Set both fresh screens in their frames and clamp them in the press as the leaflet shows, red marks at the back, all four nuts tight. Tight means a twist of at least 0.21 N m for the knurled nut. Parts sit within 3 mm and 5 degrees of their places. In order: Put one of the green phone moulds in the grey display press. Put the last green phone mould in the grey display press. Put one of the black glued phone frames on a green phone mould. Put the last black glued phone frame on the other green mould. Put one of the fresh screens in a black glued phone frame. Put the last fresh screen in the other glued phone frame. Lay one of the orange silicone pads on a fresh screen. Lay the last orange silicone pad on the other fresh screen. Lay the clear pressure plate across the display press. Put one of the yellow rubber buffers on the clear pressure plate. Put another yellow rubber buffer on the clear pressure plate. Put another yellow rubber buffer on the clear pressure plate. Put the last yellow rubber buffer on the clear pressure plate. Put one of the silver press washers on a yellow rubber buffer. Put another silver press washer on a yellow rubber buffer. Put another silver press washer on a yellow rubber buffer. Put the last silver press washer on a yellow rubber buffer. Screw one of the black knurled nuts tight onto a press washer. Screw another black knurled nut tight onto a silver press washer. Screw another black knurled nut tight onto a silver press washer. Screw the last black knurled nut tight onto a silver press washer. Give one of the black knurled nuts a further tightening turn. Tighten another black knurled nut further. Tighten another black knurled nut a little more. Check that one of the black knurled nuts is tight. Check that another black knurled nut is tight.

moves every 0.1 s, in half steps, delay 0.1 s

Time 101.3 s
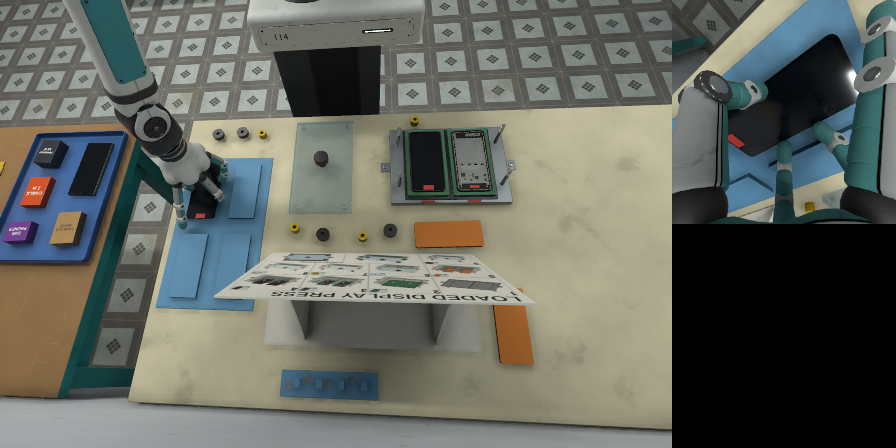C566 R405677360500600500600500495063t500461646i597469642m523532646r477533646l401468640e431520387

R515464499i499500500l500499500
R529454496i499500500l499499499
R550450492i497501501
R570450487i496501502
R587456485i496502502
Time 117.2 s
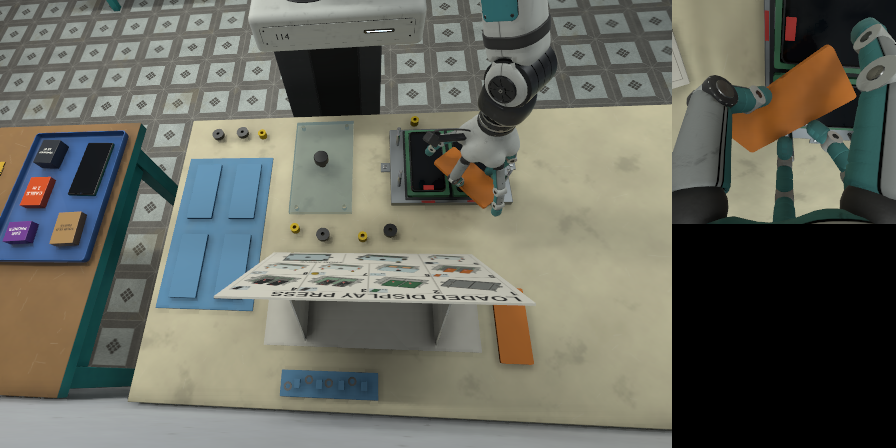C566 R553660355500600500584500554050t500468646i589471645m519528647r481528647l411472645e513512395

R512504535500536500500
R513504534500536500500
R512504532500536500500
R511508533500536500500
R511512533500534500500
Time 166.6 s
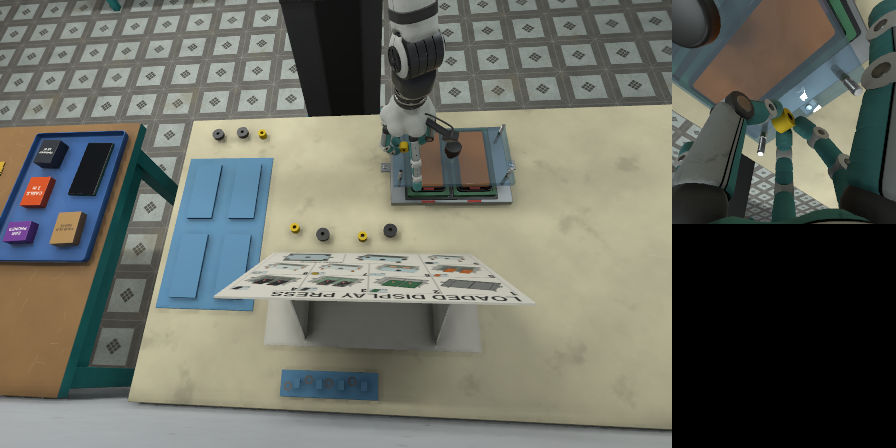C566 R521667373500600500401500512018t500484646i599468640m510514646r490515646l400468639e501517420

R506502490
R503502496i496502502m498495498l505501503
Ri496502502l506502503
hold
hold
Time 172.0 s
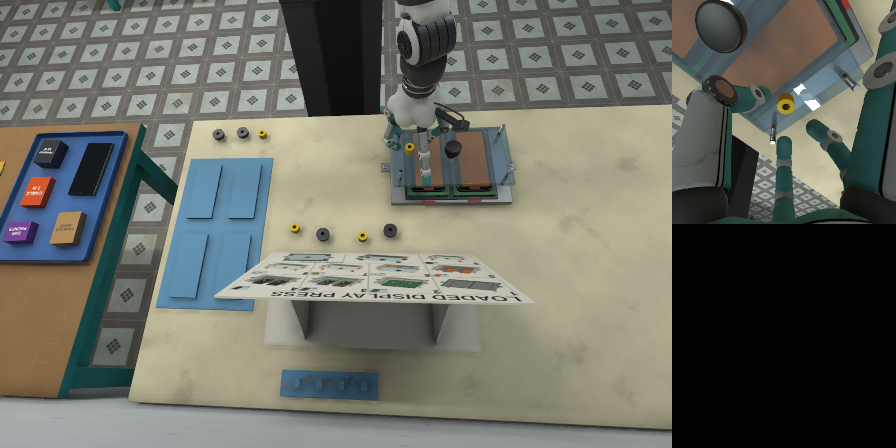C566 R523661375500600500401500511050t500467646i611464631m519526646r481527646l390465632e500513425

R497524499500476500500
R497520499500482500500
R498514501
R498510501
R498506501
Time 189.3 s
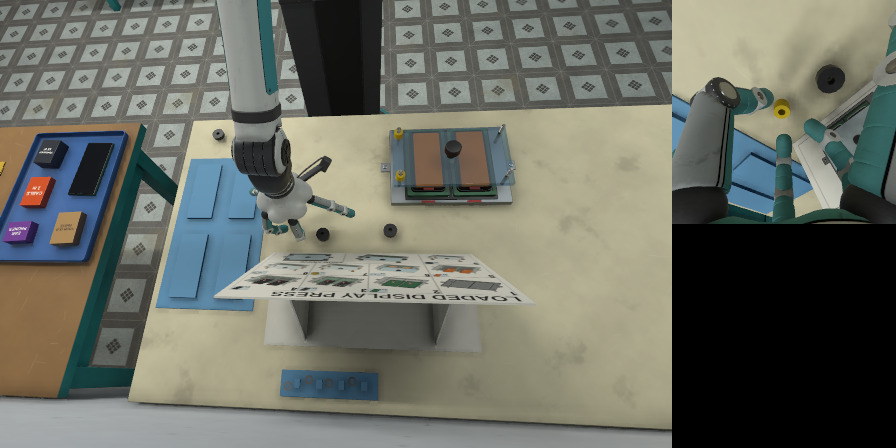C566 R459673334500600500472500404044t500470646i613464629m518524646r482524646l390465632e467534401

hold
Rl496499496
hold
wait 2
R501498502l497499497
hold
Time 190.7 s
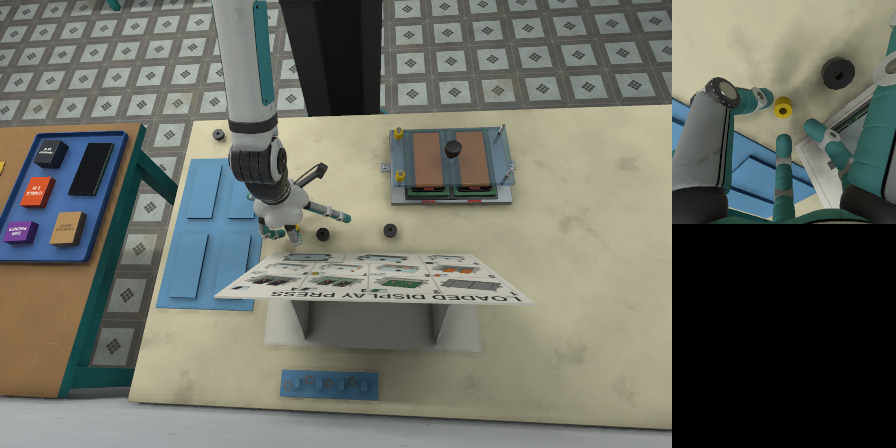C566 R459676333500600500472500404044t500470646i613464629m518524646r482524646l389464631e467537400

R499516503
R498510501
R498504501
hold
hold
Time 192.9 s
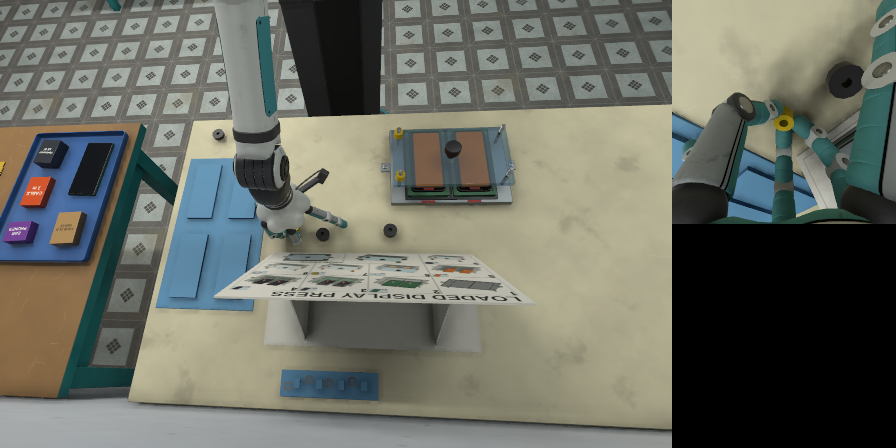C566 R459680333500600500471500404014t500485646i602467638m509512646r491512646l401467640e467539398

R506478503
R516466505i495502503
R532458508
R552454513500502500500
R572454516500504500500i497501502
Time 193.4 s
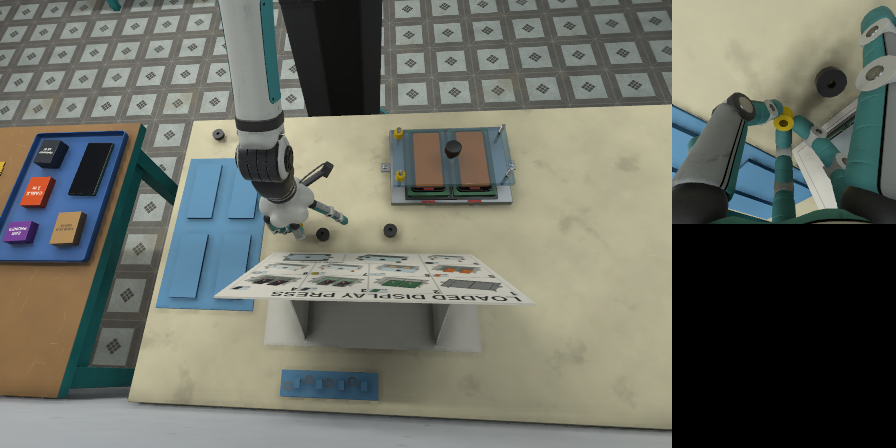C566 R464672334500600500471500404014t500485646i595469643m509512646r491512646l405469643e471532402

R586458517500504500500
R593462521502504499500
R595468522502504499500
R597470521500504500500
R599474520500504500500
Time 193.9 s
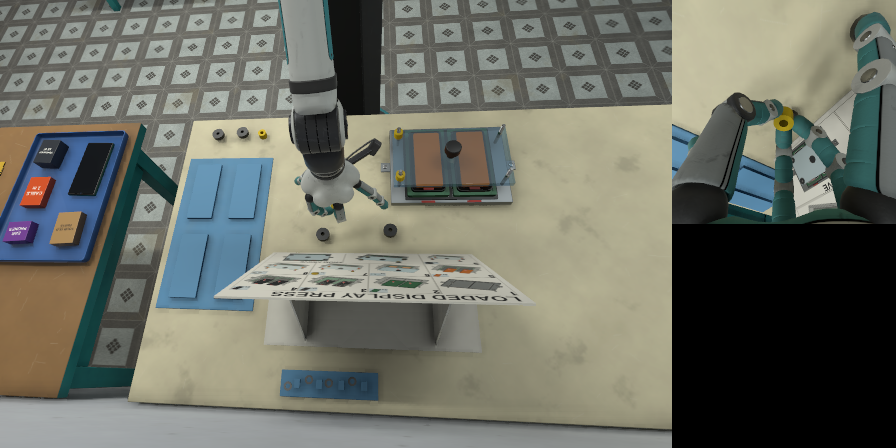C566 R489662339499600500467500406014t500485646i593470644m509512646r491512646l405469643e484524409

R599476520499504498500i501500499m495494496
R598480523501504497500
R598480523502504499500
R600482522500504500500i498500501
R600484522499504498500
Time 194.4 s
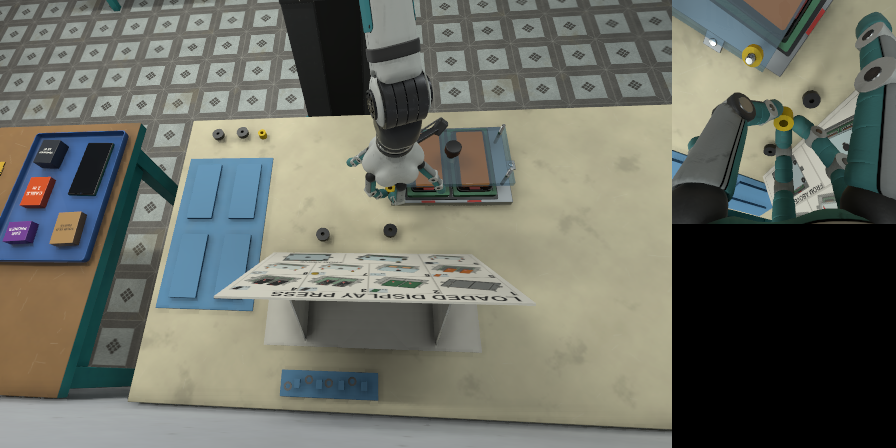C566 R516657345499600500463500407014t500485646i593470644m509512646r491512646l405469643e497521414

R600486522501504497500
R600488522501504497500
R600490522500504500500
R602492521500506500500
R602494521
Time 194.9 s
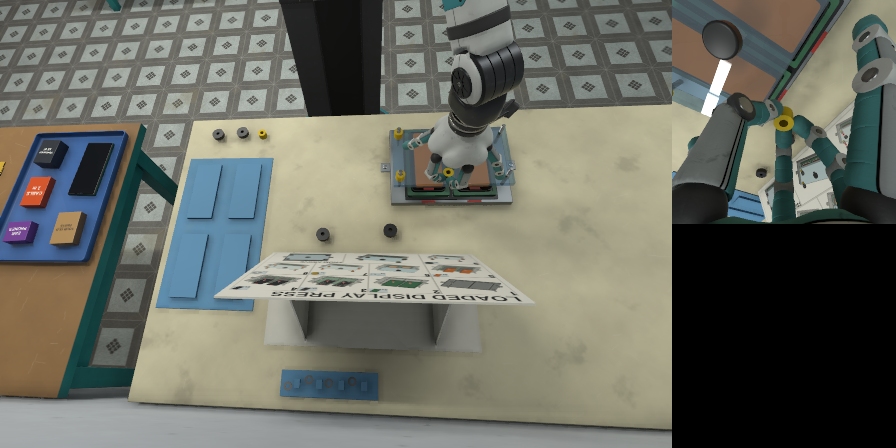C566 R548654351499600500458500409014t500485646i591470645m509512646r491512646l405469643e510523417

R597498521499504498500
R589502518499504498500
R575508517
R557512513501502497500
R537516510
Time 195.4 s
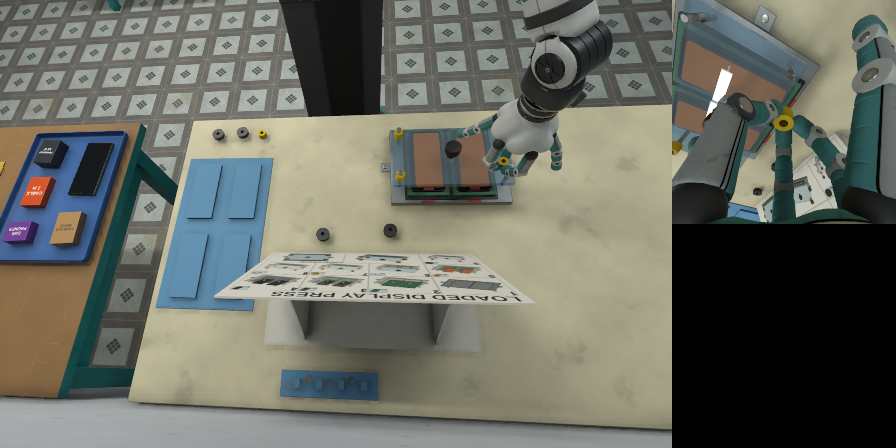C566 R569655355499600500456500410014t500485646i591470645m509512646r491512646l405469643e521530419

R520512508
R507504505
hold
hold
hold
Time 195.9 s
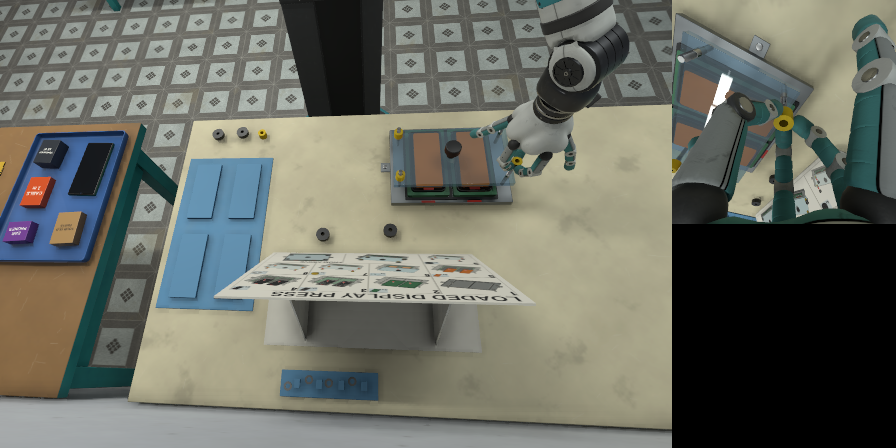C566 R573657356500600500456500410014t500485646i591470645m509512646r491512646l405469643e522532418

R498498501m494495496
R498502501
R496508502503500501500
R496514502
R498516501
R498516501
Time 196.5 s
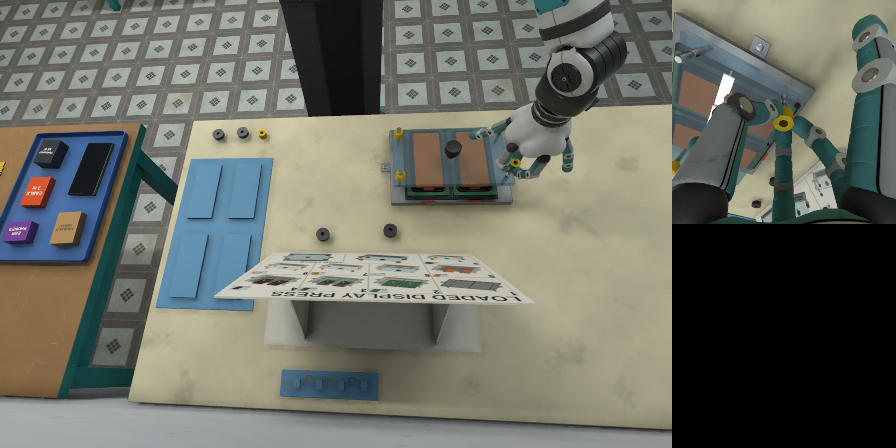C566 R573660356500600502456501410014t500485646i591470645m508513646r491512646l405469643e523534417

R499516503m495494496r507495496
R497516504
R496516502
R498512501
R498508501
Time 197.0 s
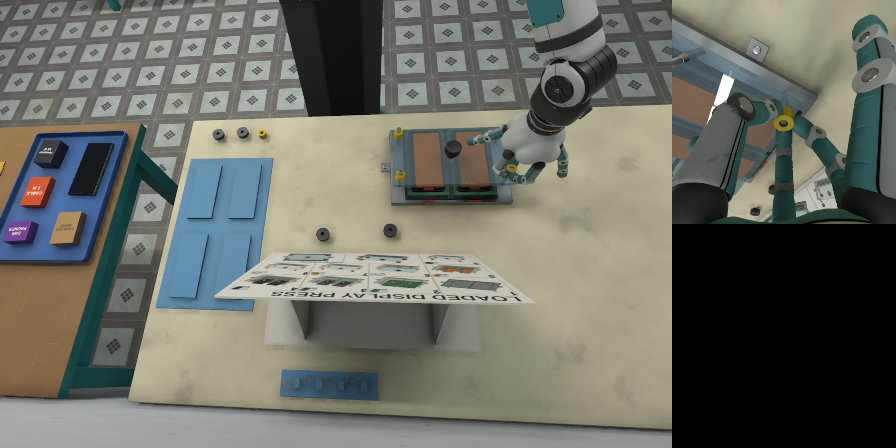C566 R573665356500600502456501410014t500485646i591470645m509512646r491512646l405469643e524537416

R499504503
R499504503
R498504501
R496506502
R496504502
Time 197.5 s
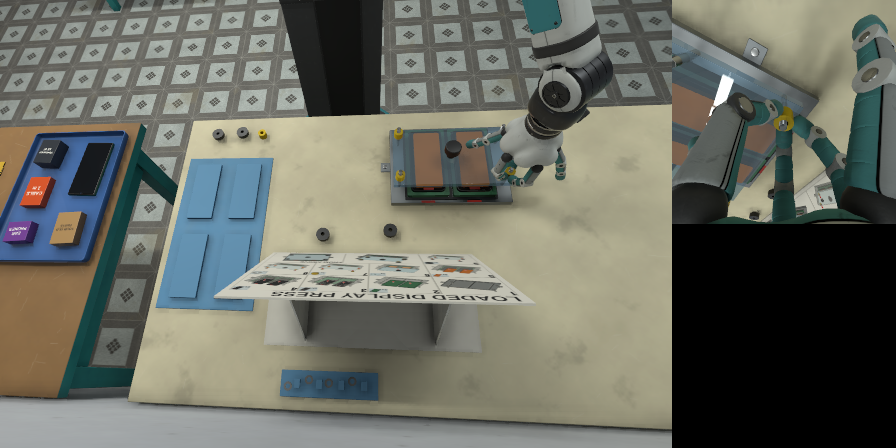C566 R573667356500600502456501410014t500485646i591470645m509512646r491512646l405469643e525538415

hold
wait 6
Rt500504498m497497498r503497498l498499499
R496496502t500501500m500499500r500499500l499500500
R496494502t500499500m500501500r500501500
R498492501m500501500r500501500
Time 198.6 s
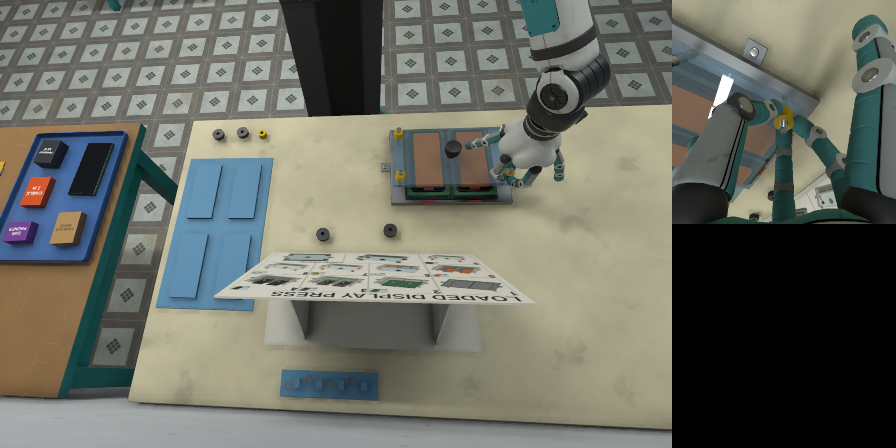C566 R573668356500600502456501410016t500484647i591470645m510513647r491512647l405469643e525538415

R496480502t500499499m500501499r500501499
R493466504i501500499m501501499r499502499l498499499
R472454511t500495500i505498497m503504500r497505500l495498496
R449448518t500491499i513496492m505507500r495507500l490497493
R424454527t500489500i515495491m506509501r493509501l486496490
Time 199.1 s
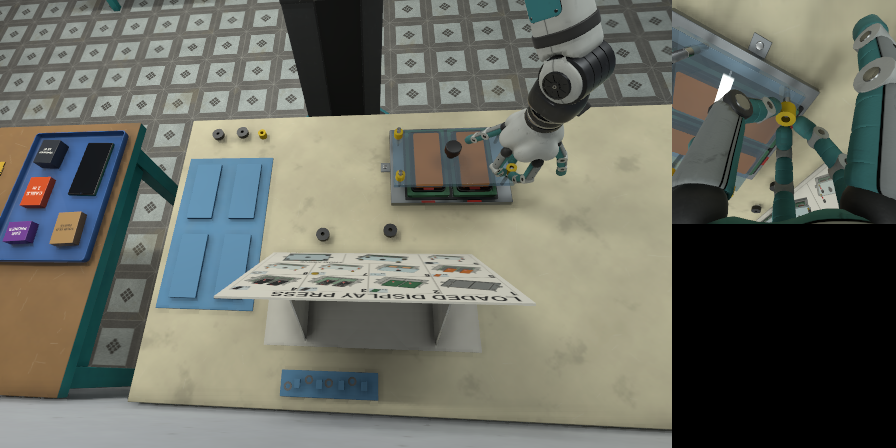C566 R569660357500600501456501410023t500480647i593469643m511516646r489516646l404468642e520529419

R406466532i513496491m506508500r494507500l487496490
R397478532i510497492
R395486533i507498494m502502500l495498495
R396492535l497499497
R396494535i503499497
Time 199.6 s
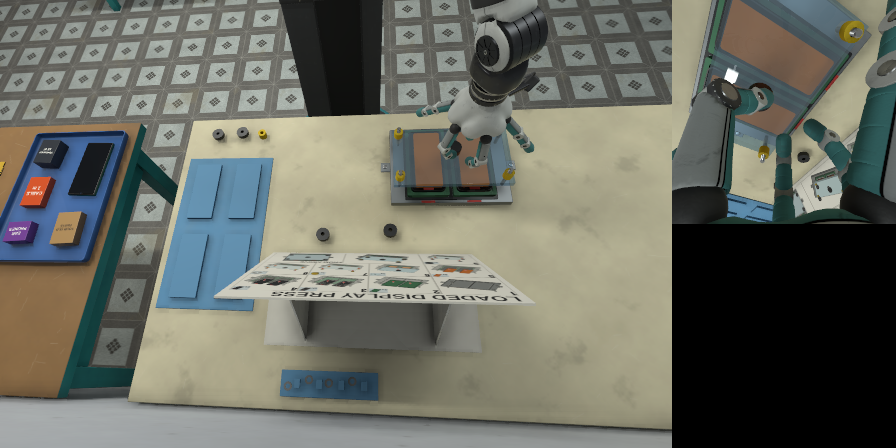C566 R543653365500600501456501410043t500470646i611464631m518524646r483524646l390464631e505515425

R396498535
R395502533l499500499
R395504533
R396504535
R396506535
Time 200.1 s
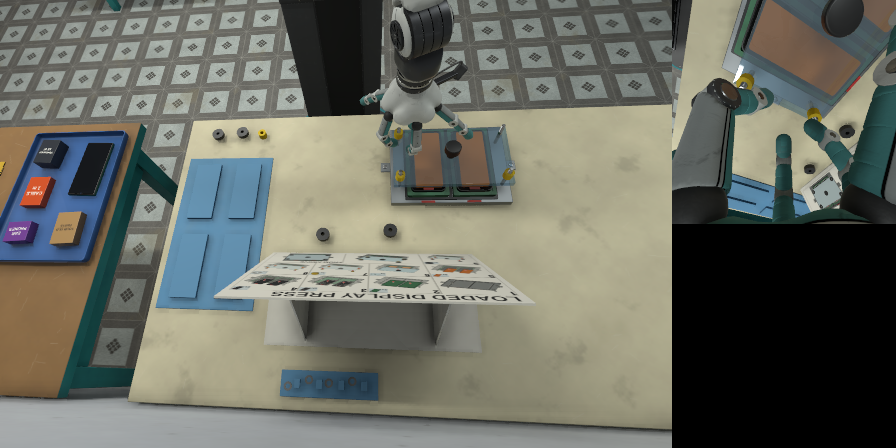C566 R515654374500600502456502410044t500470646i613463629m518524646r482524646l388464629e492508429

R396508535498502501500
R395512533
R395512533
R396514535
R396514535
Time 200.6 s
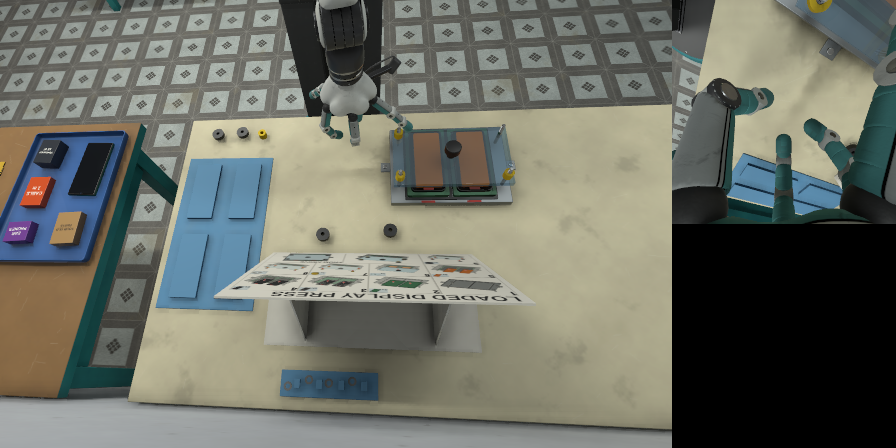C566 R486657383501600501455501411044t500470646i613463629m518524646r482524646l388464629e480505431

R396516535
R397518532
R397520532
R397522532499500503500
R400526533
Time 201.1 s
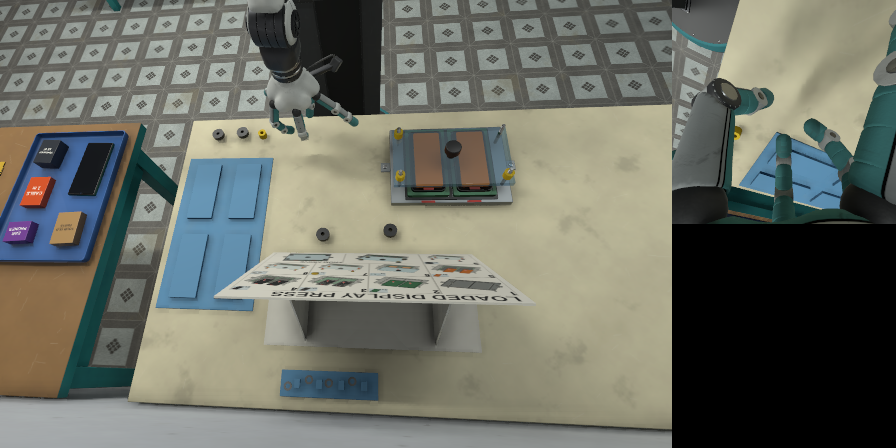C566 R459662391501600501455501411044t500470646i613463629m518524646r482524646l388464629e465506430

R404528533
R415530527
R430530521
R451530515
R471526509
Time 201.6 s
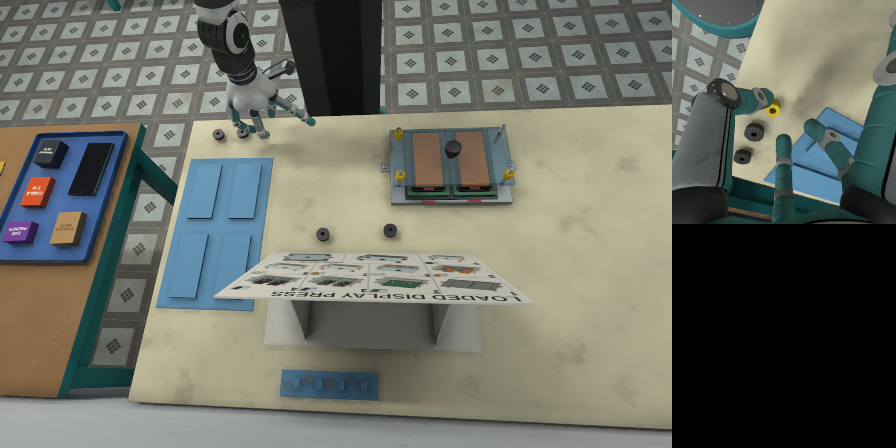C566 R436670398500600500455500411044t500470646i613463629m518524646r482524646l388464629e451512427

R488514504
R496504502
hold
hold
hold
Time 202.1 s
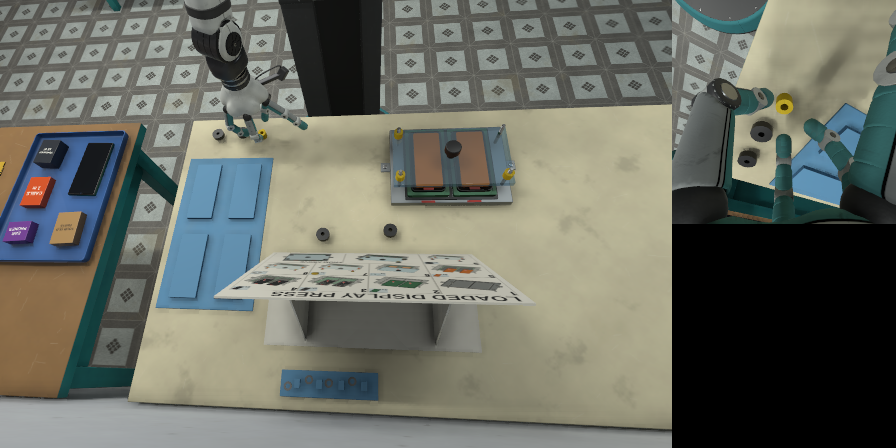C566 R434673399500600500455500411044t500470646i613463629m518524646r482524646l388464629e449514426

hold
R501498502
R503498501
hold
R501500502
hold
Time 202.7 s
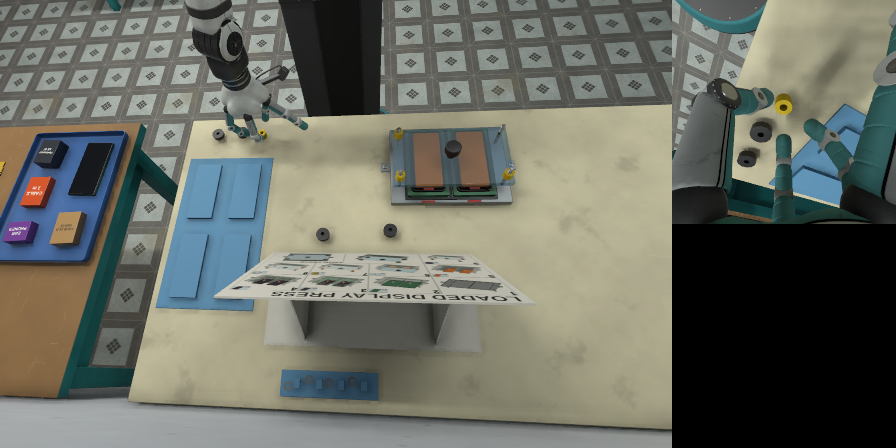C566 R434673399500600501455500411044t500470646i613463629m518524646r482524646l388464629e449514426

hold
R499510503
R499520503
R499524503
R501522502
R501516502
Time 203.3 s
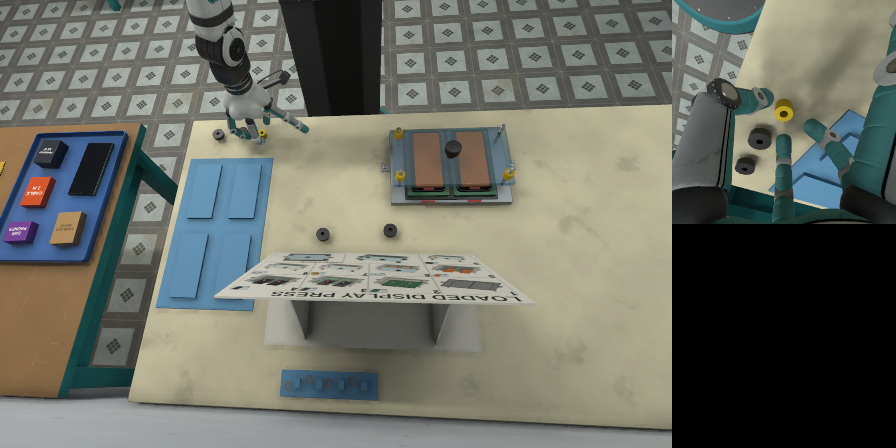C566 R434678399500600501455500411044t500470646i613463629m518524646r482524646l388464629e447517422

R501510502
R499504503
hold
hold
hold
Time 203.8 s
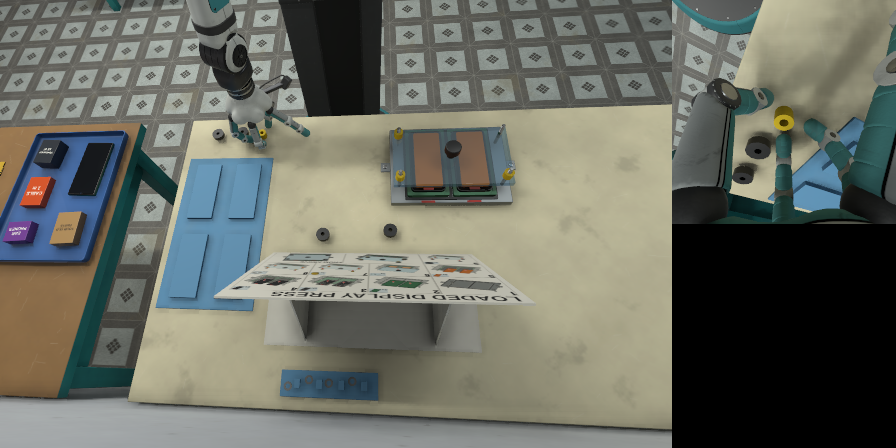C566 R434680399500600500455500411043t500470646i613463629m518524646r482524646l388464629e446519421

Rt500503500m498498500r502498500
Rt500507500m496495500r504495500
Rt500510500m494492500r506493500
Rt500511500m493491500r507491500
Rt500511500m493490500r507491500
Rt500503499i499500501m498497499r502498499l501500501
Rt500501500i500501500m499499500r500499500l499500500
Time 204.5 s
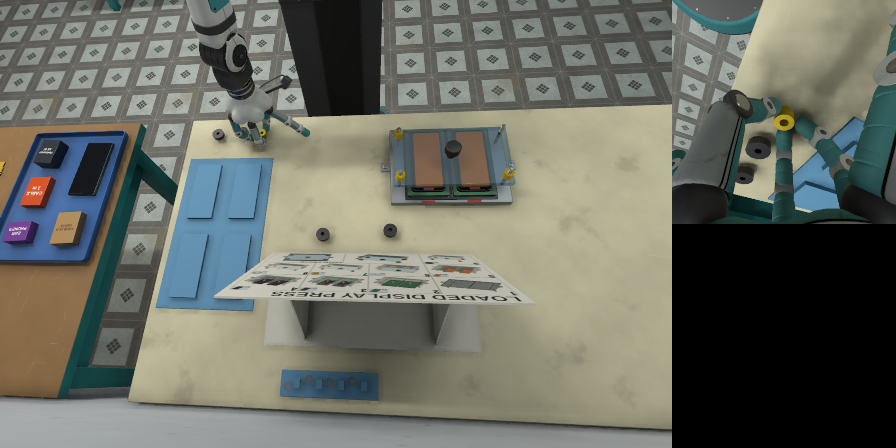C566 R434680399500600501455500411017t500484647i613463629m510514647r490514647l388464629e446519421

Rt500502499m498498499r501498499
Rt500506498i498501502m496495498r503495498l502501502
Rt500509496i495501505m495492496r505493497l505501505
Rt500509495i494501505r505493496l507502506
Ri494502505l507502506
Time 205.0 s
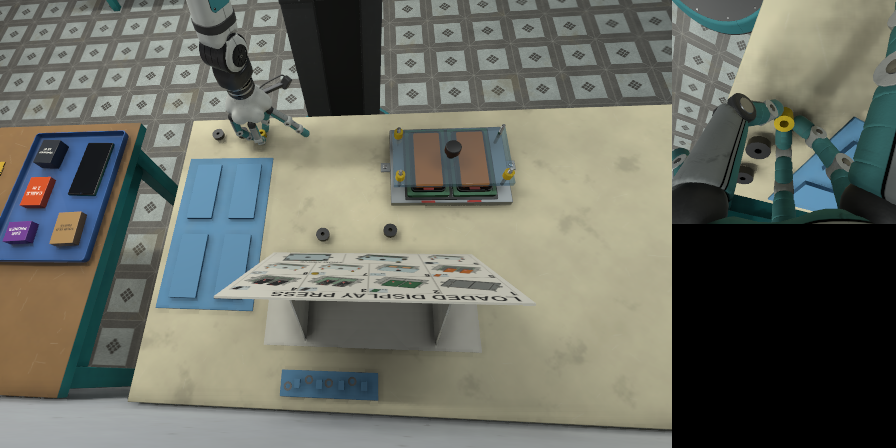C566 R434680399500600501455500411015t500485646i610464632m509513647r491513646l391465633e446519421

Rt500507496i494502505m496494496r504495497l506502505
Rt500506497i494502505m496495497r503496497l505502504
Ri494502504
R501492502i495502503
R503478501m497495497r504496498
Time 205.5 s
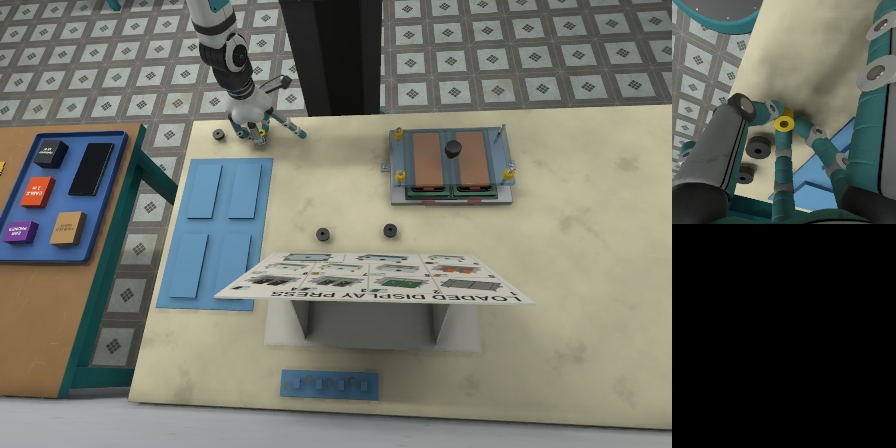C566 R434680399500600501455500411015t500485646i600467639m509513647r490512646l398467639e447518421

R512464501i495501503
R529454498i494502504
R550450496
R571450494
R586456491499498498500
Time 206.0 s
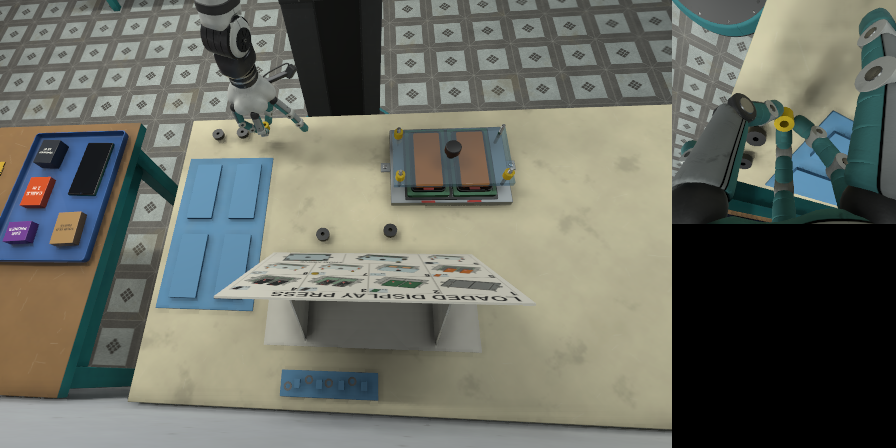C566 R442669398499600500455500411015t500485646i594470643m509513647r491513647l399468639e458509429

R595462488t500507496m495494496r504495496l501500501
R601466489t500508496r505494496
R603470488t500509496m495493496
R604474490
R603478488
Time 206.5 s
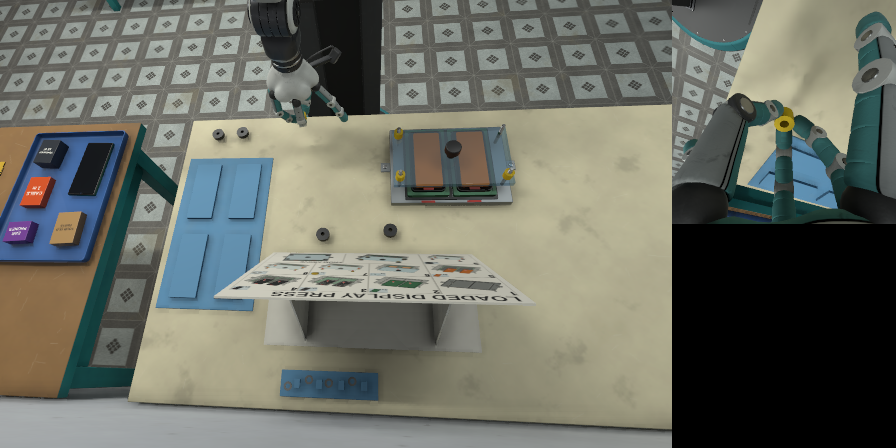C566 R469660395499600500456500410014t500486646i593470644m509513647r491512646l401468641e474503435

R603480488
R604482487
R605484489
R605486489
R605488489
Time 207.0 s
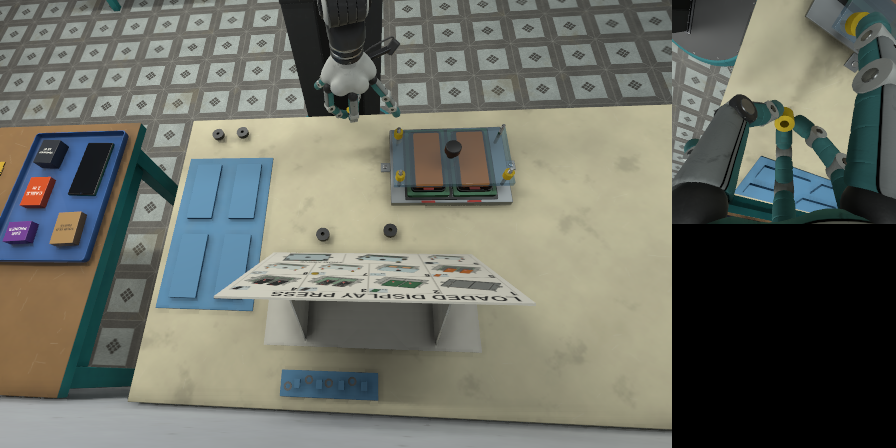C566 R498655392499600500456499410015t500486647i593470644m509513647r491513646l401468641e487502438

R604490487
R604490487
R605492489
R605494489
R605494489
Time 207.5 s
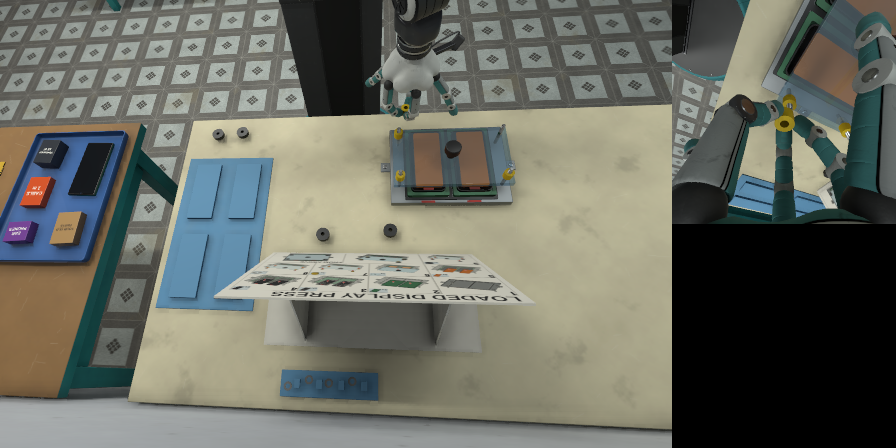C566 R527652388499600500456500410015t500486647i593470644m510513647r491513646l401468641e500505437

R605496489
R604498490t500508495m494494495
R604502490
R602504491
R593508491
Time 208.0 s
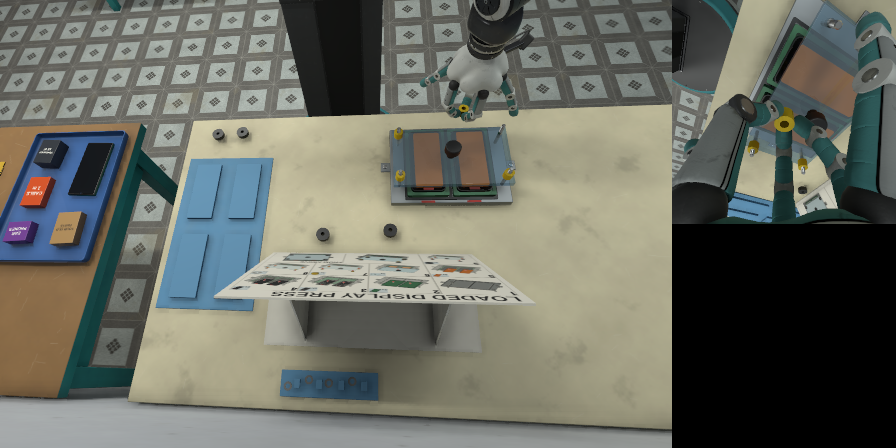C566 R556653385499600500456500410014t500486646i593470644m509513646r491512646l401468641e514513434

R579512492t500507497m495495497r505496497
R559516496t500506497r504496497
R538518498
R520514499m495495497r504496498
R507506501
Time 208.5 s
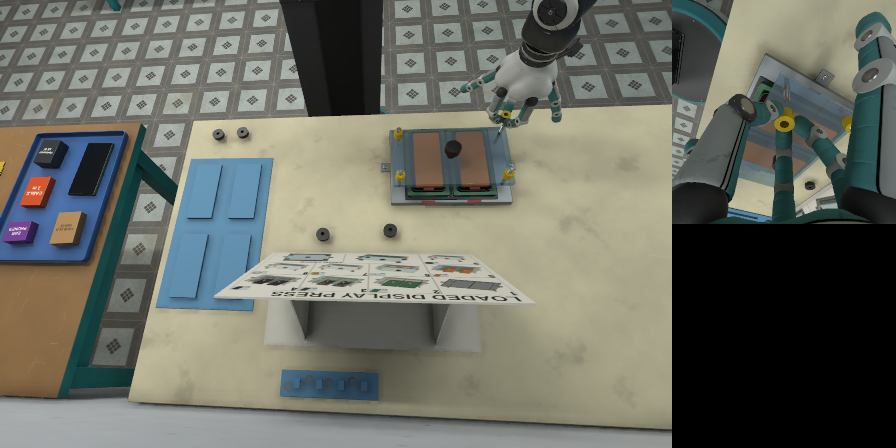C566 R574657383499600500456500410015t500486646i593470644m509513647r491513646l401468641e523520431

R499500503
hold
hold
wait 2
R496496502
hold
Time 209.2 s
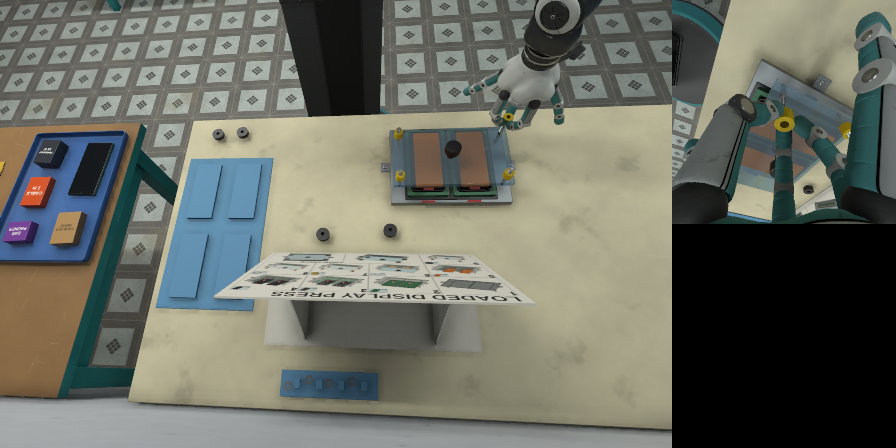C566 R574658383500600500456500410015t500486646i593470644m509513647r491513647l401468641e523520431

hold
hold
R498506505499502503500
R499514507499502507500
R500516504t500505497i501500499r505496496
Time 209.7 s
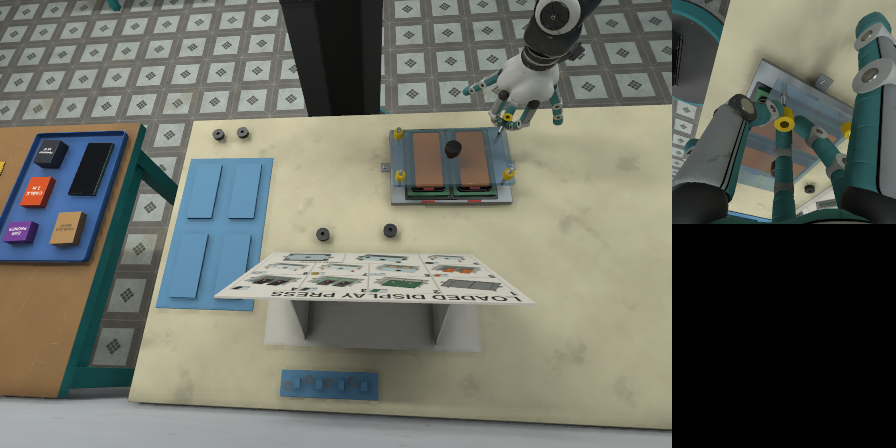C566 R574659384497600500455499411015t500486646i593470644m509513647r490513647l401468641e524521431

R499516503
R498516501
R498518501i498500500m496496497
R496516502
R497514504
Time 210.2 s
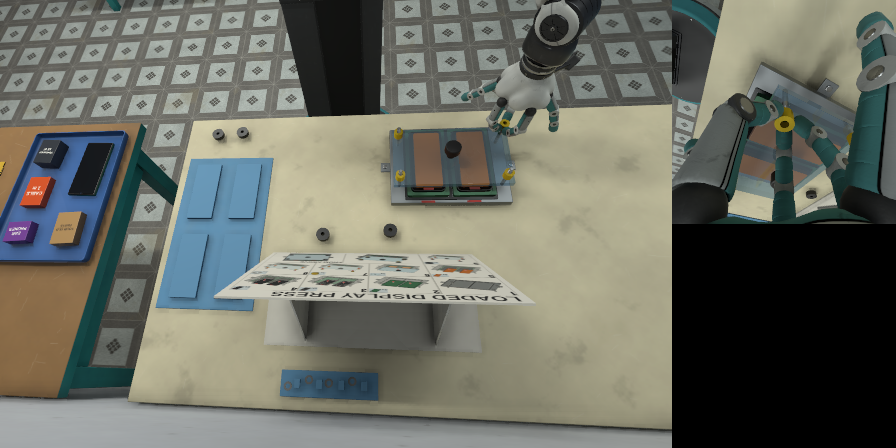C566 R574664384497600500455498411015t500486646i592470644m509513647r491513646l401468641e526525429

R499510503
R498506501
R498504501
R496504502
R497506504
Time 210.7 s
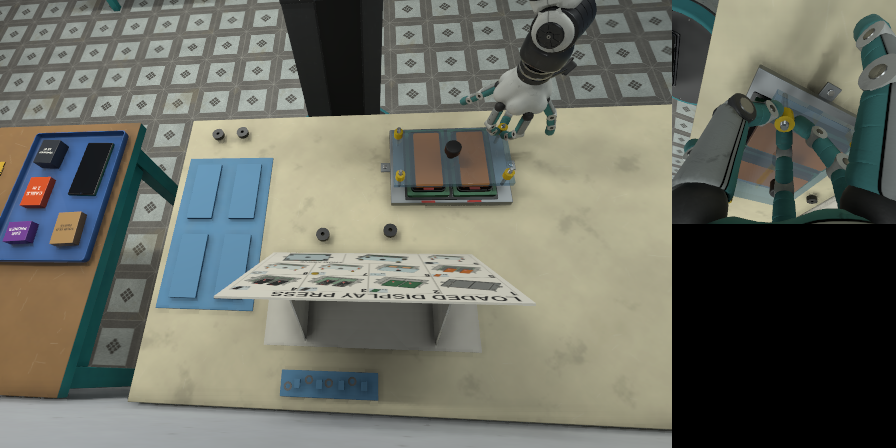C566 R574667384497600500455498411015t500486646i591470644m509513647r491513646l401468641e527526429

R497506504
hold
R498500501
hold
hold
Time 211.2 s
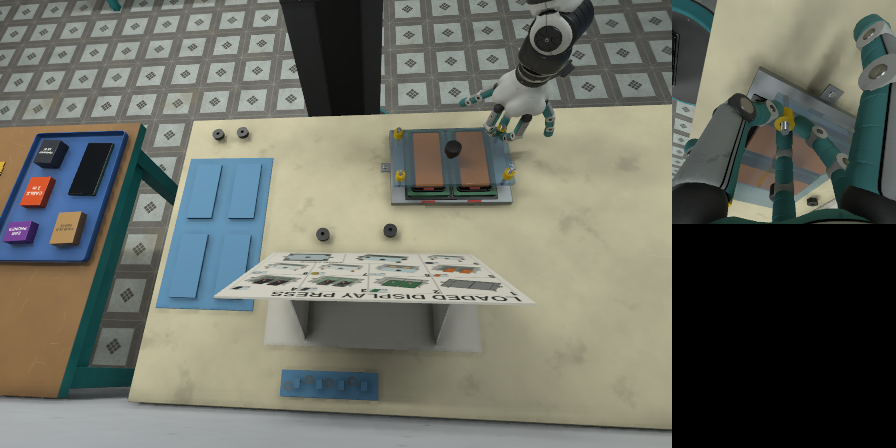C566 R574668384497600500455498411015t500486646i591470644m509513647r491513646l401468641e528527428

R499496503t500504498i500500501m496497498r503497498
R499494503t500501499i500500501m499499499r501499499l499500500
Rt500499500i499500500m500501500r500501500
R496492502i499500500
R496480502t500499500m501501500r500501500
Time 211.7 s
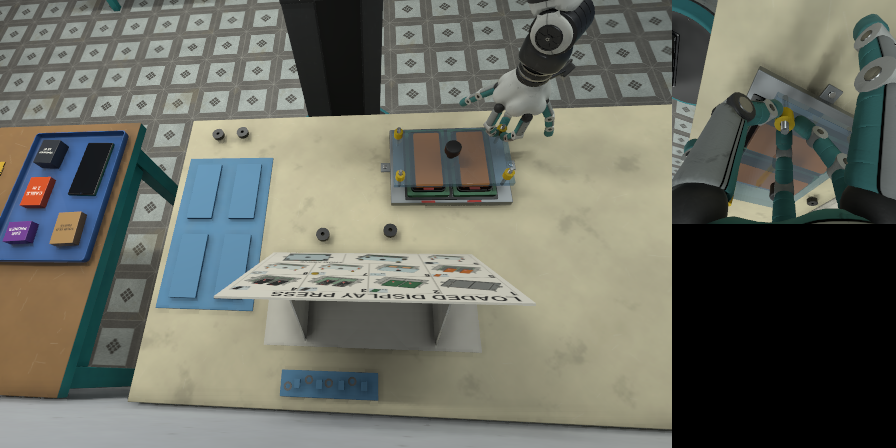C566 R574667384497600500455498411018t500484646i590470644m510514647r490514646l401468641e527526429

R492466502499498498500t500499500r499501500l501500501
R471456502501498497500t500497500i502500499m502503500r498503500l500500501
R449452498501498497500t500493500i509497495m504505500r496505500l495498497
R424460493501496497500t500489500i515495491m505508499r494508500l493498495
R408470488501494497500t500488500i515495490m506509500r493509500l494498496
